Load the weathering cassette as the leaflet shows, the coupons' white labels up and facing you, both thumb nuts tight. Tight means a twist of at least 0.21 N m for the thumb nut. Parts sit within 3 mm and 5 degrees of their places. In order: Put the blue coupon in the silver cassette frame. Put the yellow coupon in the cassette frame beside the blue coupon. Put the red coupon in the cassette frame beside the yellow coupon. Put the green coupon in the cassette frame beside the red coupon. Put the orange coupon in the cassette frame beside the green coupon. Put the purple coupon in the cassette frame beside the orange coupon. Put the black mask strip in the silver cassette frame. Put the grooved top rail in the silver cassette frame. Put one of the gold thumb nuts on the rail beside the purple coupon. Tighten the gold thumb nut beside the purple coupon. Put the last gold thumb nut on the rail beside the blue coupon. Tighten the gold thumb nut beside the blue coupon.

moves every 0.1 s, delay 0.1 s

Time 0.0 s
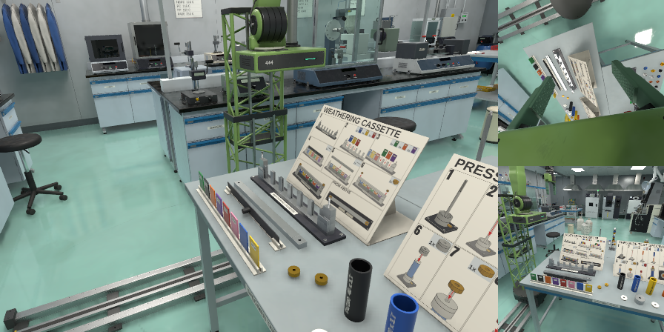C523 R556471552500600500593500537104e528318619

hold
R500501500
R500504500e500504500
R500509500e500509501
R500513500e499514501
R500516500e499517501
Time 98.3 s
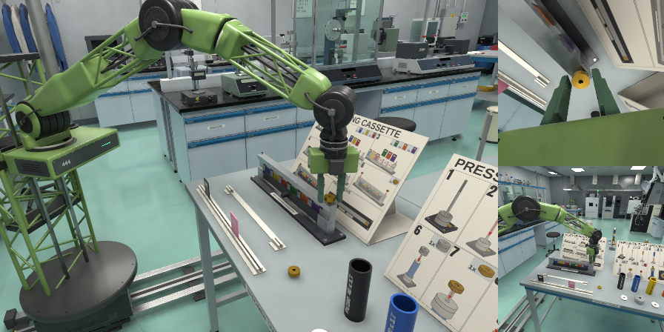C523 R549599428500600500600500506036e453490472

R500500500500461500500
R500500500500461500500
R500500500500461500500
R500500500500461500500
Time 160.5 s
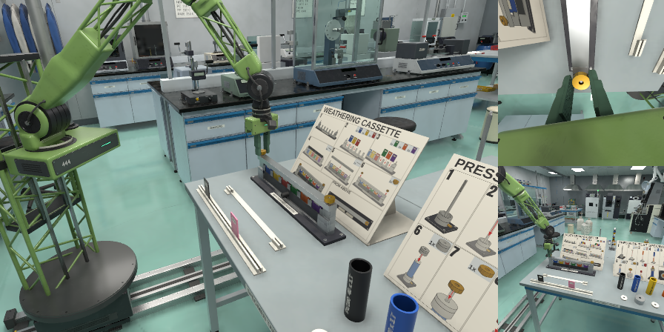C523 R510600514500600500421500439027e438446523

R500500500500512500500
R500500500500523500500
R500500500500532500500
R501500500500537500500
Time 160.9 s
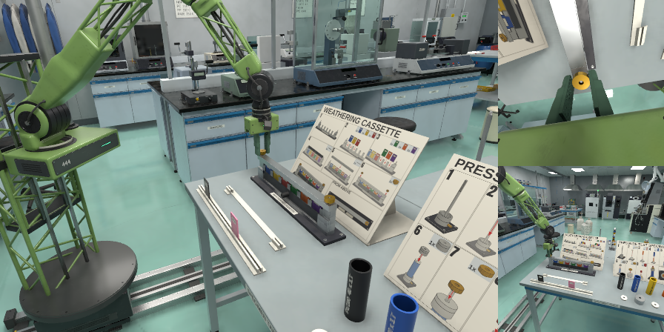C523 R510600514500600500408500461027e438446523

R501500501500539500500
R501500501500539500500
R501500500500539500500
R501500500500539500500
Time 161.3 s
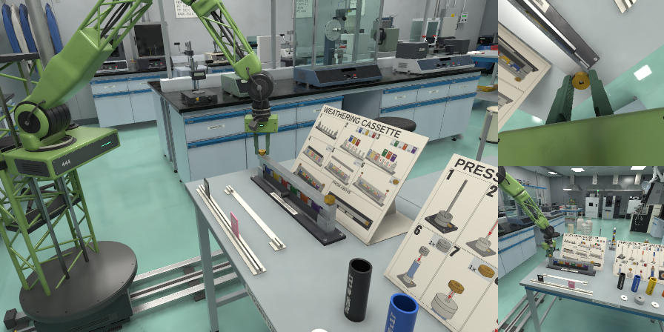C523 R510600514500600500402500519027e438446523

R501500500500539500500
R501500501500539500500
R502500500500539500500
R502500500500538500500
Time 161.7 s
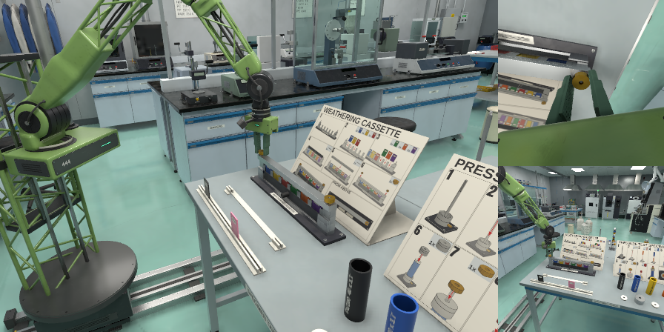C523 R510600514500600500430500571027e438446523

R502500500500538499500
R502500500500539499500
R502500500500539499500
R502500500500539499500
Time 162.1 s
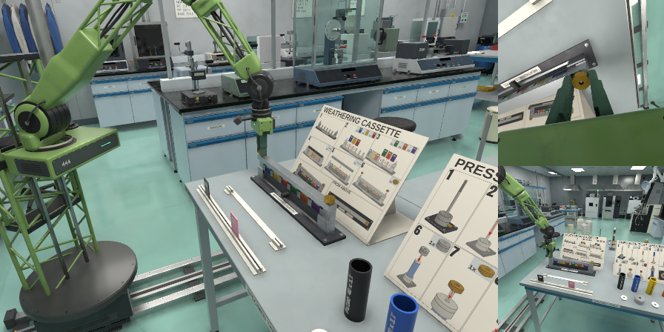C523 R510600515500600500482500598027e438446523

R502500500500539499500
R502500500500539499500
R502500499500539500500
R502500499500539500500
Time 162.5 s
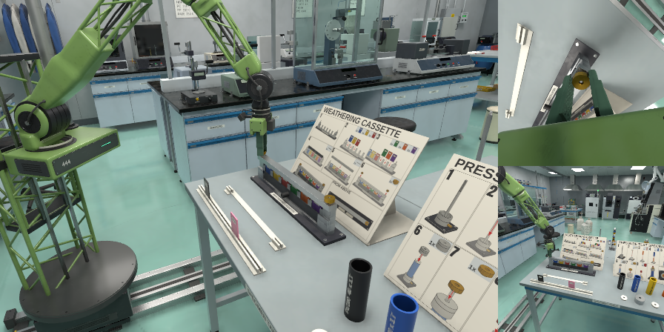C523 R510600515500600500541500591027e438446523

R502500499500539499500
R502500499500539499500
R502500499500539499500
R502500499500539499500
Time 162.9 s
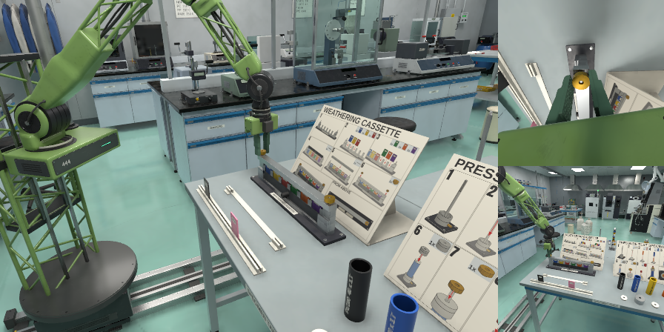C523 R510600515500600500586500552027e438447523

R502500499500539500500
R501500499500539500500
R501500498499539500500
R501500498499539500500
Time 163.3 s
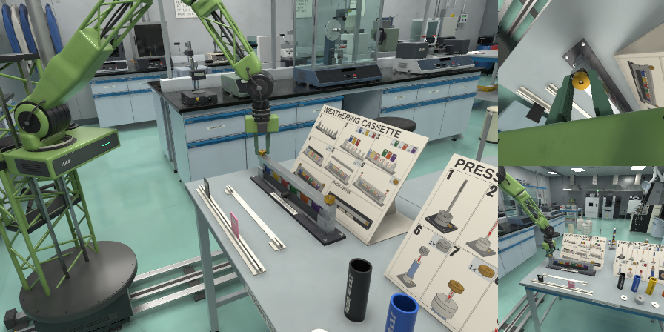C523 R510600515500600501600500494027e438447523

R501500499500539500500
R501500499500539500500
R501500499500539500500
R500500499500539500500
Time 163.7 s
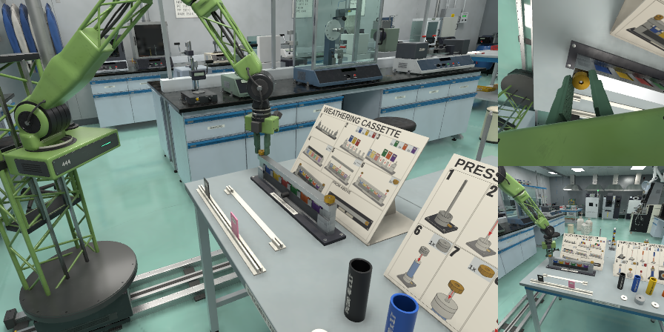C523 R510600515500600500579500439027e439447523

R500500499500539500500
R500500499500538500500
R500500499500534500500
R500500499500527500500
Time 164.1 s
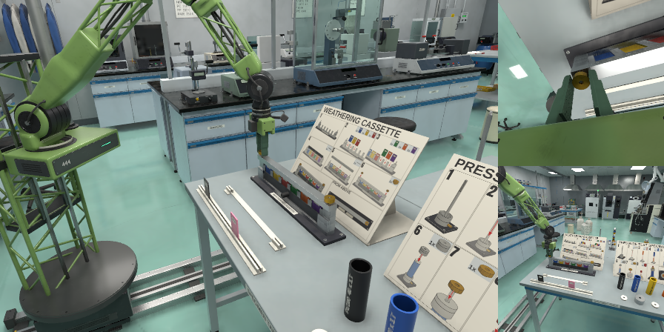C523 R510600515500600500532500405027e439447523

R500500499500516500500
hold
hold
R500500499500488500510
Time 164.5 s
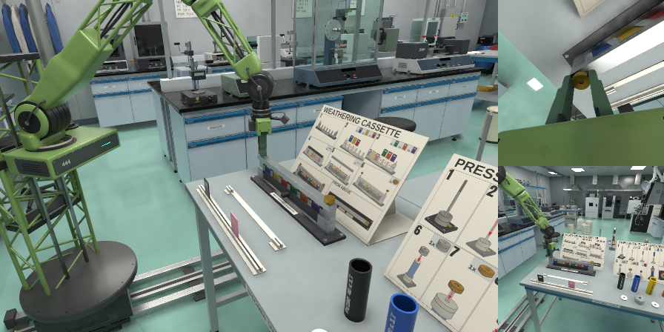C523 R510600515500600500512500401027e438447523

R500500499500475500509
R500500500500467500500
R500500501500463500500
R500500500500461500500
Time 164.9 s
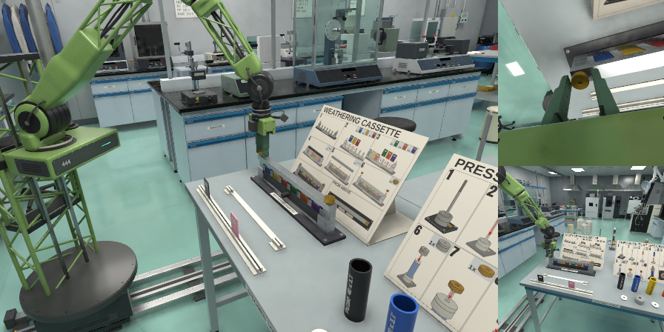C523 R510600514500600500549500413036e438447523

R500500500500461500500
R500500500500461500500
R500500500500461500500
R500500500500461500500
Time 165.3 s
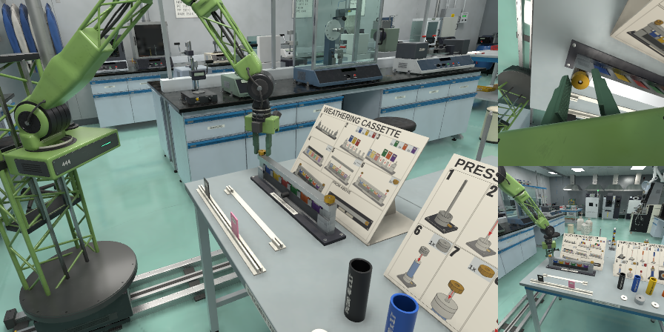C523 R510600515500600500590500456036e439447523

R500500500500461500500
R500500500500461500500
R500500500500461500500
R500500500500461500500
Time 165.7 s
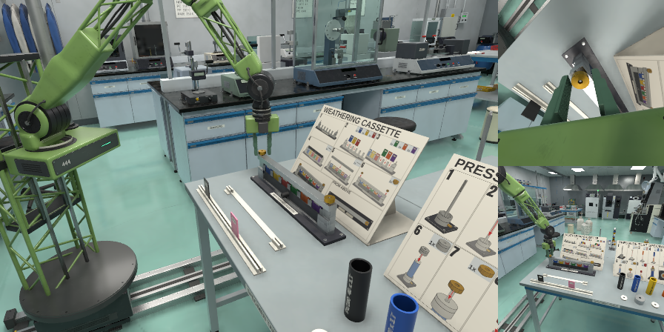C523 R510600515500600500599500515036e439447523

R500500500500462500500
R500500500500462500500
R500500500500461500500
R500500500500461500500
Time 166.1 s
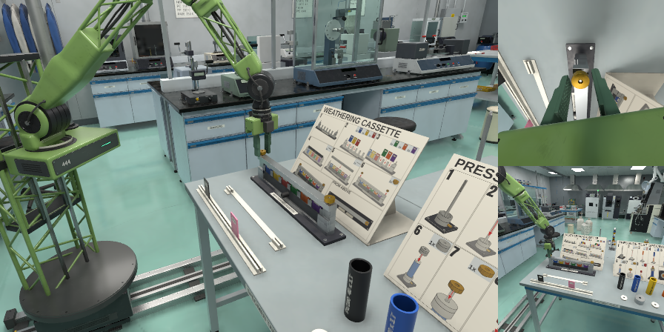C523 R510600515500600500573500568036e439447523

R500500500500461500500
R500500500500461500500
R500500500500461500500
R500500500500461500500
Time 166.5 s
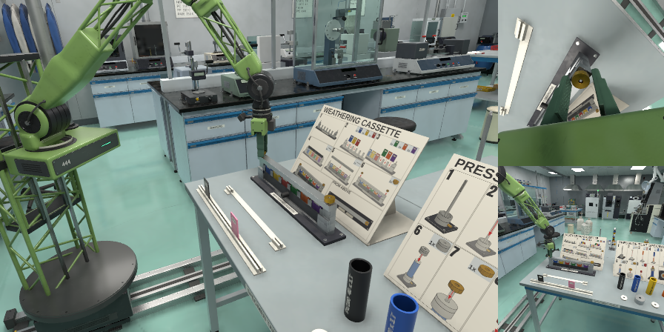C523 R510600515500600500522500598036e439447523

R500500500500461500500
R500500500500461500500
R500500500500462500500
R500500500500462500500
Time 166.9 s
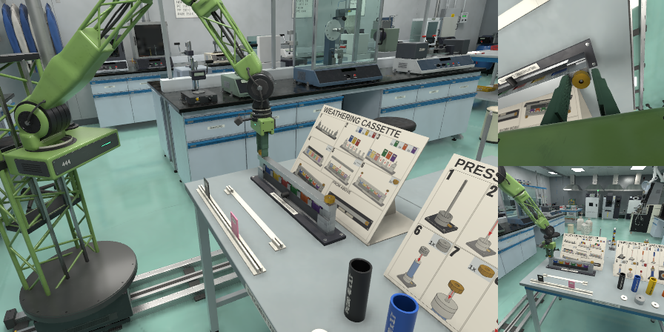C523 R510600515500600500463500593036e439447523

R500500500500461500500
R500500500500461500500
R500500500500461500500
R500500500500461500500
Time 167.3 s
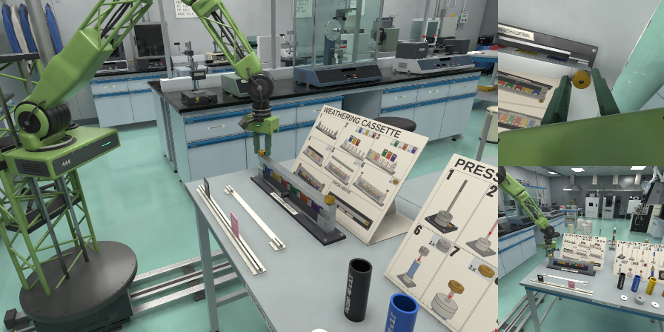C523 R510600515500600500417500556036e439447523

R500500500500461500500
R500500500500461500500
R500500500500461500500
R500500500500461500500
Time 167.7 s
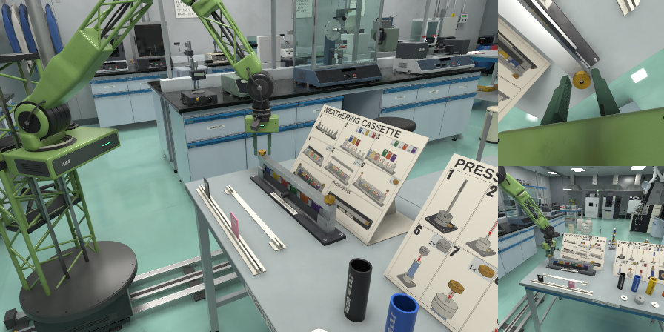C523 R510600515500600500400500498036e439447523

R500500500500462500500
R500500500500466500500
R500500500500473500500
R500500500500485500500
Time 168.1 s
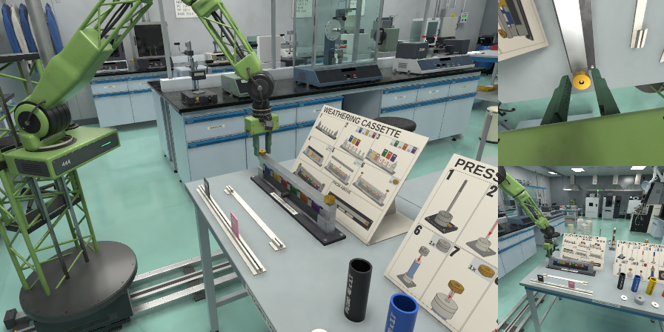C523 R510600515500600500415500447036e439447523

R500500500500495500500
hold
hold
R500500500500500500464
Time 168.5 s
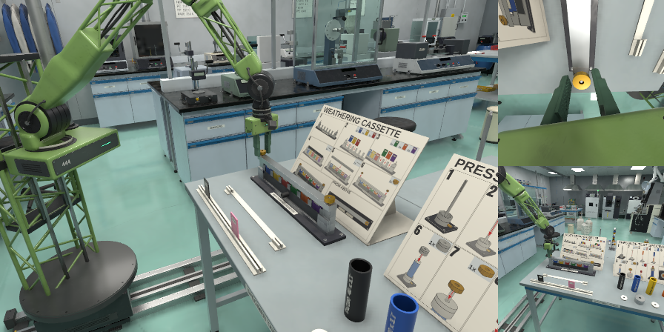C523 R510600515500600500420500439036e439447523

hold
hold
hold
hold
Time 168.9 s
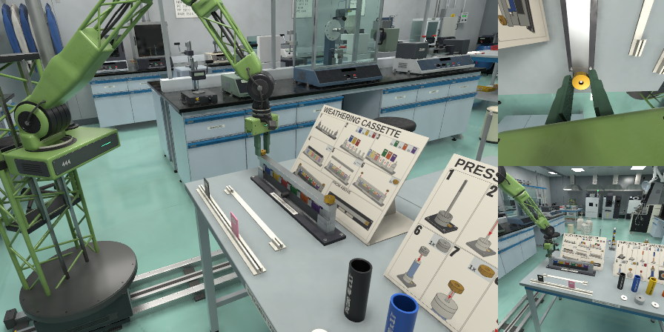C523 R510600514500600500421500439027e439447523

hold
R501499500500507499500
R501499500500518499500
R501499500500528500500
R501499500500535500500
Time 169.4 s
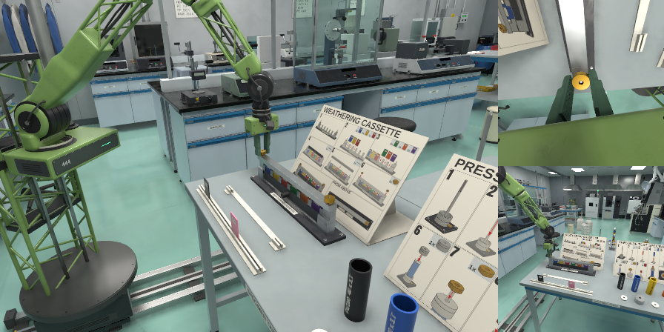C523 R510600514500600500413500450027e439447523

R501499500500538500500
R501499500500539500500
R501499500500540500500
R501499500500540500500
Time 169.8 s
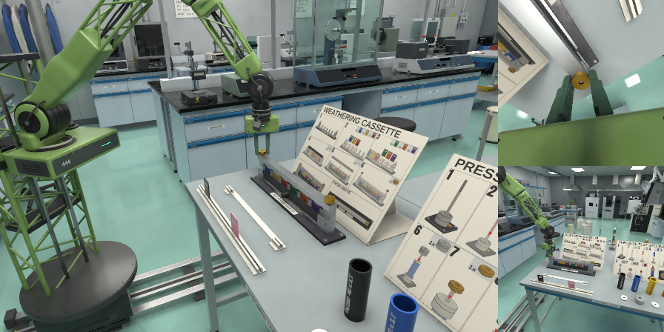C523 R510600514500600500400500503027e439447523

R501499500500539500500
R501499500500539500500
R501499500500540500500
R501499500500540500500
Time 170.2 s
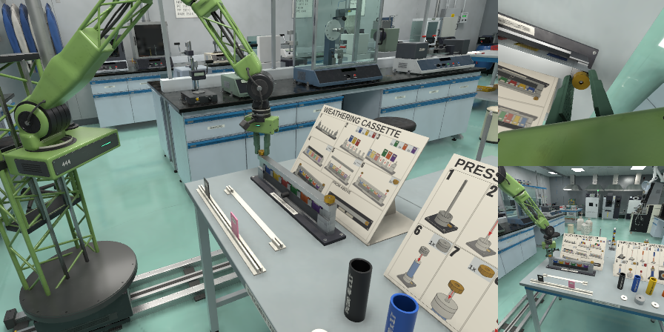C523 R510600514500600500419500559027e439447523

R502499500500540500500
R502499500500540500500
R502499500500539499500
R502499500500539499500
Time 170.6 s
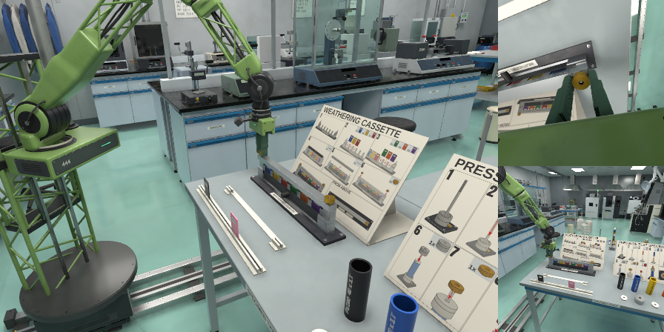C523 R510600515500600500468500595027e439447523

R502499500500540499500
R502499499500540500500
R502499499500540500500
R502499499500540499500
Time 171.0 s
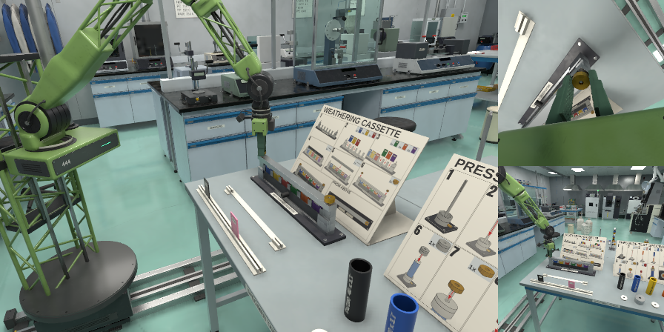C523 R510600515500600500527500596027e439447523

R502499499500539499500
R502499499500539499500
R502499499500540500500
R502499499500540500500
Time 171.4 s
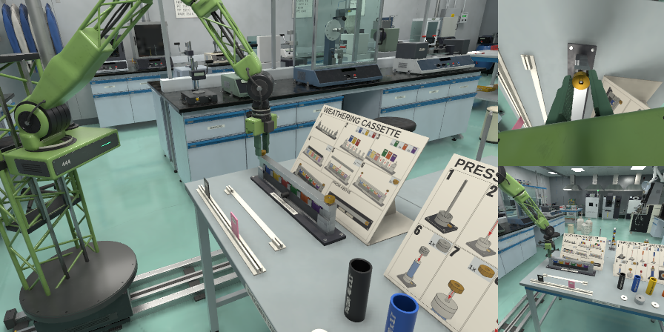C523 R510600515500600500576500565027e439447523

R501500499499539499500
R501499499499539500500
R501499499500540500500
R501500499500540500500
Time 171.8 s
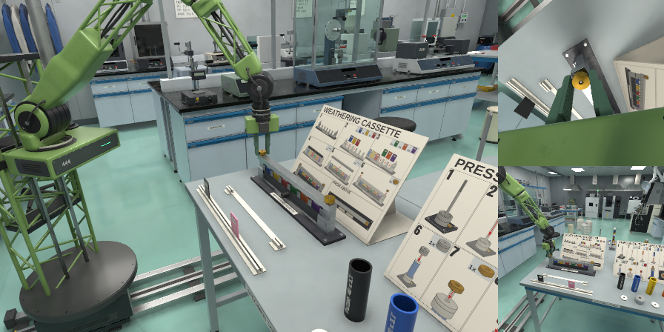C523 R510600515500600500600500510027e439447523

R501500499500539500500
R501500499500539500500
R501500499500539500500
R501500499500539500500
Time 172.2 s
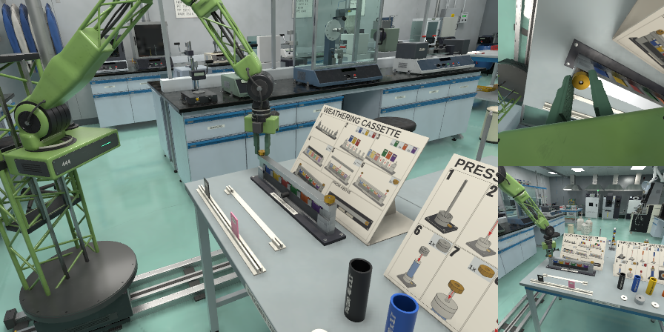C523 R510600515500600500588500452027e439447523

R501500499500540500500
R501500499500540500500
R500500499500537500500
R500500499500532500500
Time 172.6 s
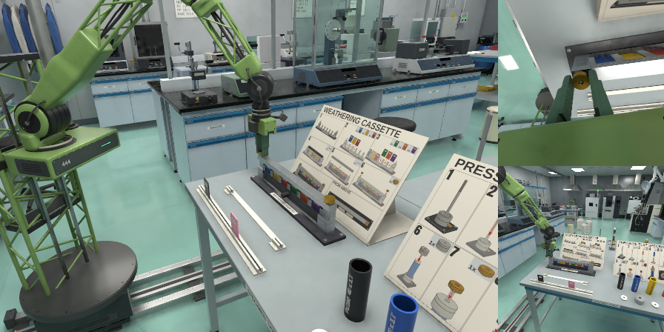C523 R510600515500600500544500410027e439447523

R500500499500522500500
R500500499500510500500
hold
hold
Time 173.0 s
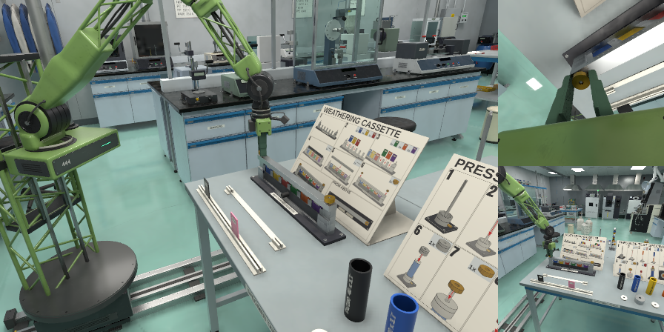C523 R510600515501600500512500401027e439447523

R500499500500488500510
R500499499500476500509
R500500499500468500500
R500501500500464500500
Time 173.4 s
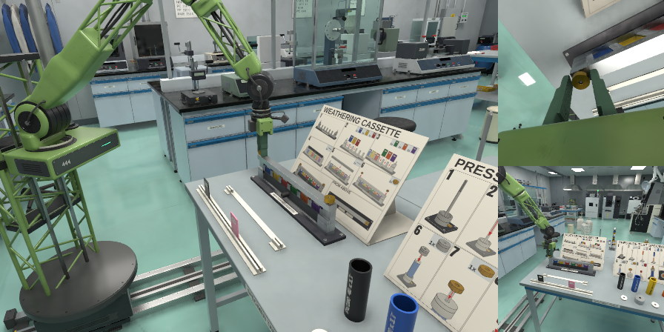C523 R510600514501600500530500404036e438447523

R500500501500462500500
R500499500500461500500
R500500500500461500500
R500501500500462500500
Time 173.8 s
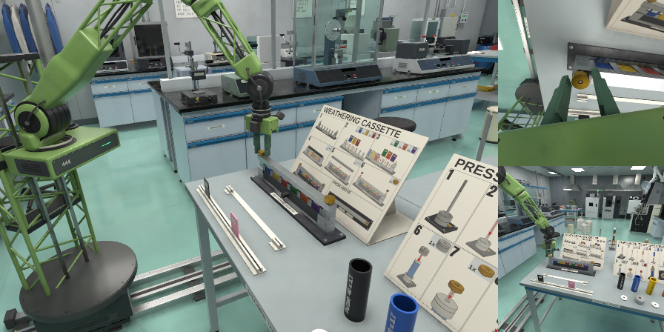C523 R510600514500600500577500436036e438447523

R500500500500462500500
R500500500500462500500
R500500500500462500500
R500500500500462500500
